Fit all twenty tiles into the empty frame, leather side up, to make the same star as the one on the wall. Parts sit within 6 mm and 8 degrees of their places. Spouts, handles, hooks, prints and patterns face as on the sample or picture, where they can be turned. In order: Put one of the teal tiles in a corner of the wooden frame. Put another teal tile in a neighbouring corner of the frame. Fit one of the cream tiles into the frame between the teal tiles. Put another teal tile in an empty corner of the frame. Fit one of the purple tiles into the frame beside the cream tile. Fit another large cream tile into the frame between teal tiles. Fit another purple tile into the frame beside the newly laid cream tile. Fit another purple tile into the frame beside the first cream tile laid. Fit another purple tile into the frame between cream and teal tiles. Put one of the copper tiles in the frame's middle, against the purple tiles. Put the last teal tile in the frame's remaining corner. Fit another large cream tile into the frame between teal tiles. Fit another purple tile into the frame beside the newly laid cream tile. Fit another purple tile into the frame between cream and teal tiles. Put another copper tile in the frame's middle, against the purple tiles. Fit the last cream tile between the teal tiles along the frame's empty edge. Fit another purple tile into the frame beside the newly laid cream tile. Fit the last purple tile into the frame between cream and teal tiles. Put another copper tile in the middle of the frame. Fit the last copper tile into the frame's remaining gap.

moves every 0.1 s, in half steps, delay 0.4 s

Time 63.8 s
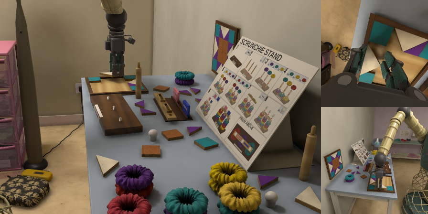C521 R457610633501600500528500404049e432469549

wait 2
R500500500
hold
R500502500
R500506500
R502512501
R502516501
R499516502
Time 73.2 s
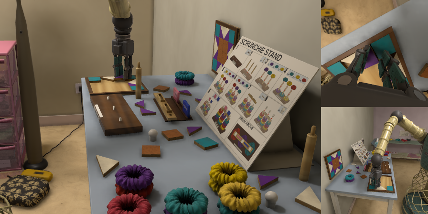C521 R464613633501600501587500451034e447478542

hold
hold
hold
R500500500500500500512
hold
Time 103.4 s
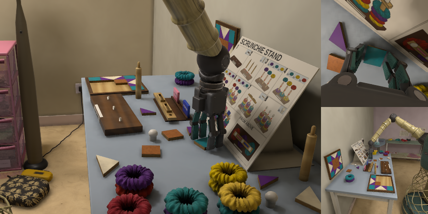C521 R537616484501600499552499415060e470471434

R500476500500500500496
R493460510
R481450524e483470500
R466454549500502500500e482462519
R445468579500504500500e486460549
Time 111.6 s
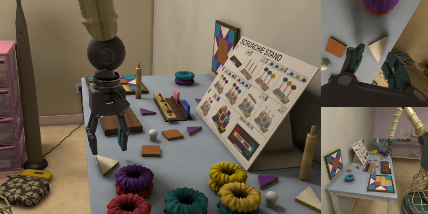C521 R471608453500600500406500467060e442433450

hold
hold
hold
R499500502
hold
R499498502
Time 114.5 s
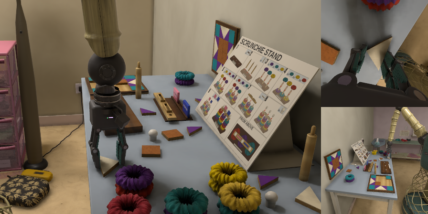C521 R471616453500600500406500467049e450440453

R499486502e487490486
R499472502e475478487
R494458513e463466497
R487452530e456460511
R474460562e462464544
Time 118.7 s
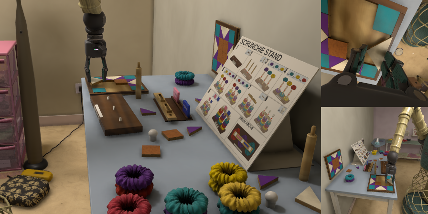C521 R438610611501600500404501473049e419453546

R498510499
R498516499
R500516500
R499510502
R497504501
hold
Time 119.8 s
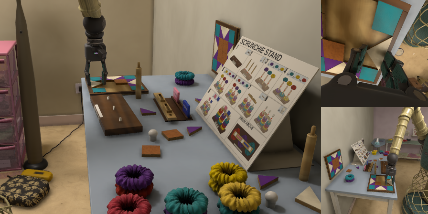C521 R438614611501600500404501473049e419455548

hold
R500492500
R500478500
R511464498
R529458493e516480467
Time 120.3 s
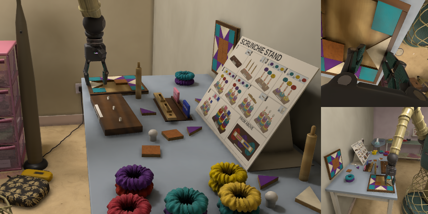C521 R438614611501600500404501473058e419455548

R560460488500498500500e536486459
R592470483500496500500e555500455
R612482478500496500500e568512455
R619490475500496500500e571520454
R622490475500494500500e568524455
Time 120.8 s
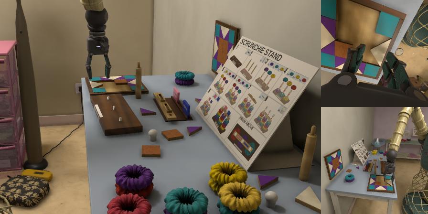C521 R445605609501600501404501472058e422450541

R620490474498494499500e565528455
R619492468498494499500
R620492464500494500500
R618492460501494498500
R616492456499494497500e552528453
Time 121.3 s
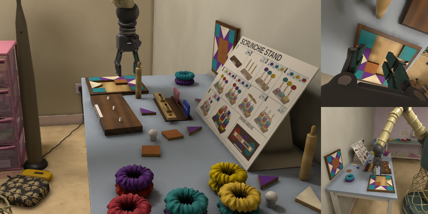C521 R478601602500600500405500467058e441456528

R612492454499494497500e553532452
R612492454501494498500
R610496450500494500500
R610496447500496500500
R603504450499496497500e541544462
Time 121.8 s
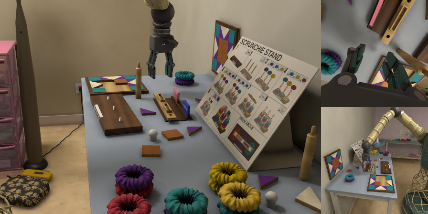C521 R507599592501600499407500462058e454462517

R590512455499496497500
R566526468
R536542483500498500500
R512546496
R503534499
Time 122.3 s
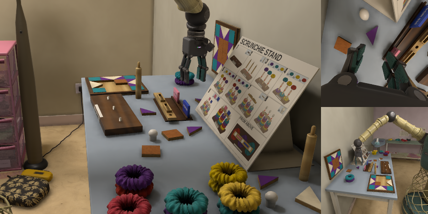C521 R539599576500600499409500458058e469476503

R498518499
hold
R498500503
hold
hold
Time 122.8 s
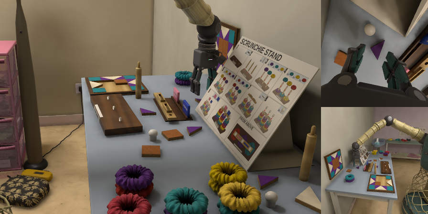C521 R544609574500600499410500457058e473484504

hold
R500506500501500498488
R500516500
R498524499
R500528500
R500524500e509518501
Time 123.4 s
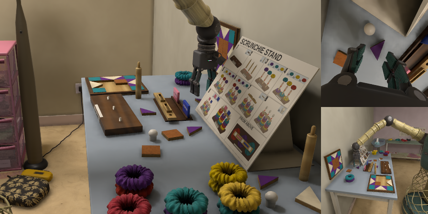C521 R544609574501600500410500457058e473484504

R500516500e506512499
Re503506502
hold
hold
hold
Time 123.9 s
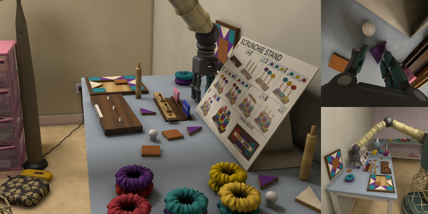C521 R544615574501600500410501457046e474487505

R498500499500500500486
hold
R499498502
R499498502500500500496
R500496500
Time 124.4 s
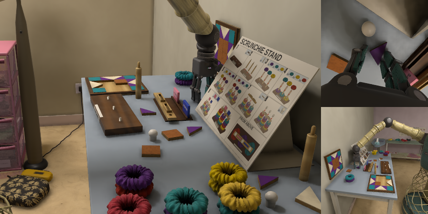C521 R544616574501600500410501457046e474488505

R500486500
R499470502
R490454510
R478446524498496499500
R458456551497492501500e479472520
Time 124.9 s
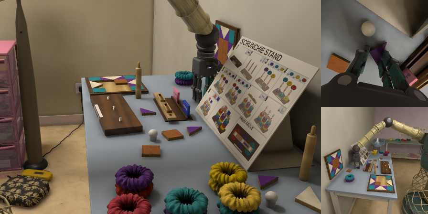C521 R544615574501600500410501457034e474488505

R434474574499488502500
R418492580500484500500
R405496578500480500500
R394498565500480500500e468474536
R388500554502480501500
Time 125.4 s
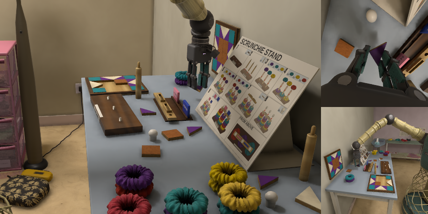C521 R537604582501600499412501453034e470480507

R382500547502480501500
R379500541499480502500e460466530
R379498538499480502500e462468527
R378500532499478502500e459468528
R379498531502480501500e456468528
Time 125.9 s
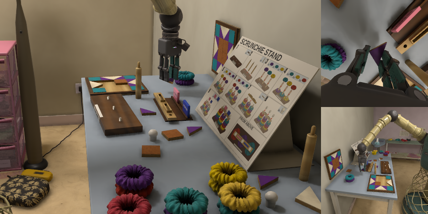C521 R506604602502600500423501436034e458471520

R377500529502480501500e455472530
R377500529499480502500e453476533
R380502526499480502500e453480536
R382504526499482502500e453482536
R391508524500484500500e455488537
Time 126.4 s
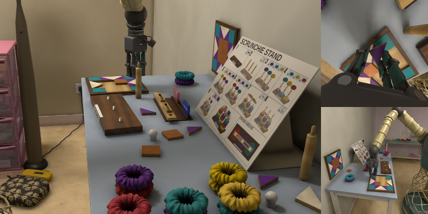C521 R476604611502600500436501423034e448463527

R413514520502490501500e463496533
R439520514501494503500e473504528
R468522507e489510519
R489522502e499512512
R500514500e504508505
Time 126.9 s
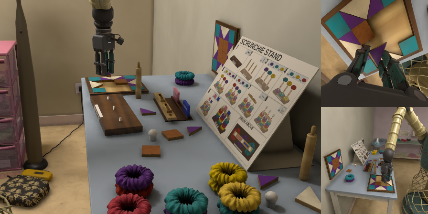C521 R442606619502600500450501413034e432457540

Re502502501
hold
hold
R500504500
R501510498
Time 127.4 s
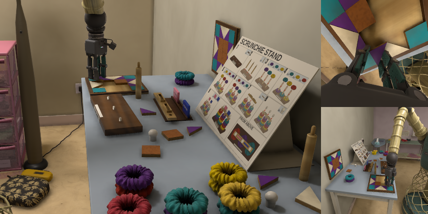C521 R438610620500600500451500413034e431460543

R501512498
R500512500
R497508501
R494504501
R492500502
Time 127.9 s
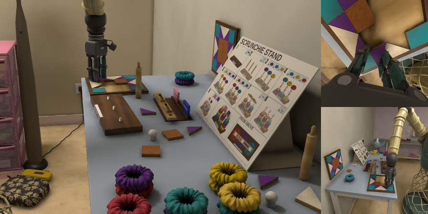C521 R438612620500600500451500413034e431460544

hold
R497500501
hold
hold
hold
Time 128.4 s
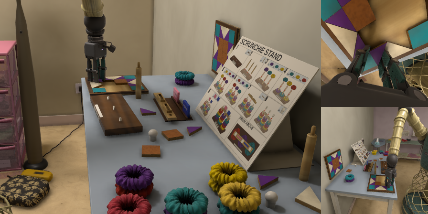C521 R437613620501600500451500413034e430461545

R500500500500500500510
R500500500500500500509
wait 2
R498492499
R498478499e501488488
R505466489e504478476
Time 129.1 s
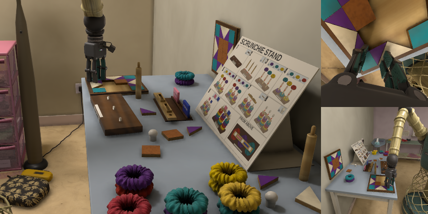C521 R437613620500600500451500413043e430461545

R515458471e507468461
R529462444e516462445
R543472413500502500500e525460432
R553480396e531462424
R556486391500504500500e533468421
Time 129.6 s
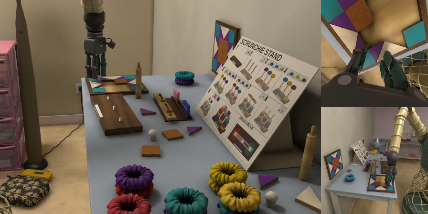C521 R438608618501600500451500413043e430458542

R558490392e533474421
R564490393498504499500e531478420
R568492394e533484418
R572492396497502501500e535488415
R576490401499504502500e536492413
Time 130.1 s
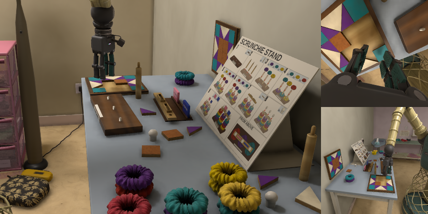C521 R451602592501600501449501414043e437448523

R580490405498504499500e533496413
R582492406498504499500e532502415
R583494412e531508417
R580502419498502499500e530512426
R569512429498502499500e528518442
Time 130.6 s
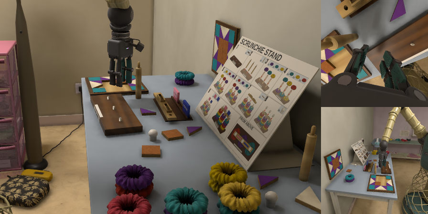C521 R473599561501600500446501416043e449443494

R551526448498502499500e524522468
R529542472
R512546489
R503534499
R499518502
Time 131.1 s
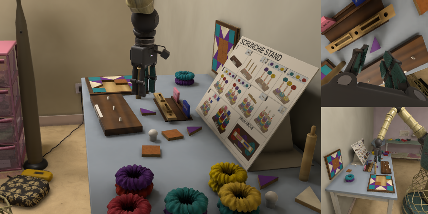C521 R492601540500600500444500417043e457448475

hold
hold
hold
R499500502
hold
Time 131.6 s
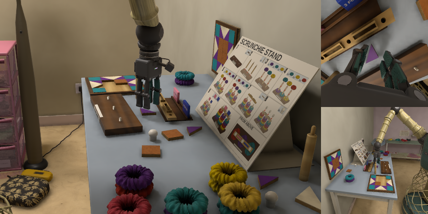C521 R494609538501600500444500417043e460452479

R498500503
hold
hold
hold
R500508500
R500516500
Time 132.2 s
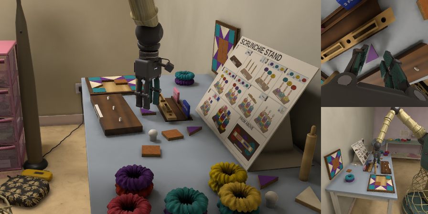C521 R493609538501600499444500417043e460452479

R500524500500502500500
R500528500e512518511
R498524499
R500514500
R500506500
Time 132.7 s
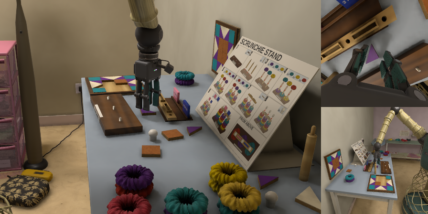C521 R494612538501600499444500417043e461454481

hold
hold
hold
R499498502
hold
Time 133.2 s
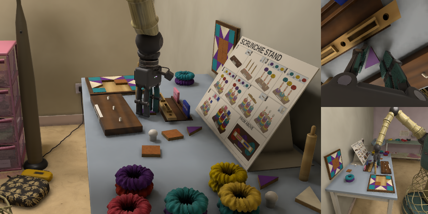C521 R494616538501600499443500418043e462456483

hold
R500498500
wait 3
R500500500500500500489
hold
hold
R497498501500500500496
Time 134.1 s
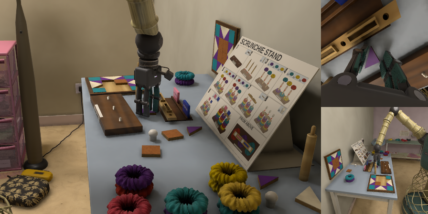C521 R494616538501600499443500418043e462456483

hold
hold
R500492500
R500480500
R494462505
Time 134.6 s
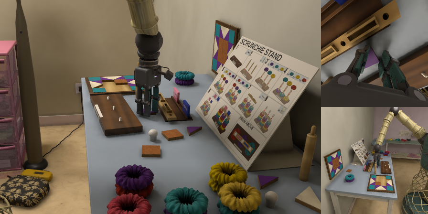C521 R493616538501600500443500418034e462456483

R485448514
R466448532e472466502
R441458557e467468530
R422472575e461472560
R414482582e460478572
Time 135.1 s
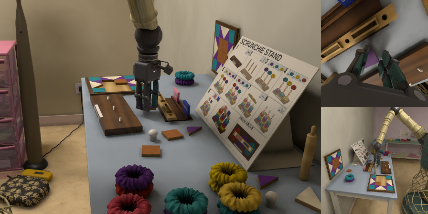C521 R492608540501600500443500418034e459451481

R418488584e462484573
R425490584e465492568
R437492578502484501500e479500548
R452494566502458501500e500512524
R464494555502440501500e517520507
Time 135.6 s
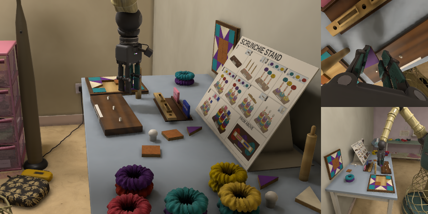C521 R472601560501600499443500418034e448443497

R470496550502432501500e526526498
R473494549500428500500e529530496
R473494549500426500500
R476496549502428501500
R477498550502428501500
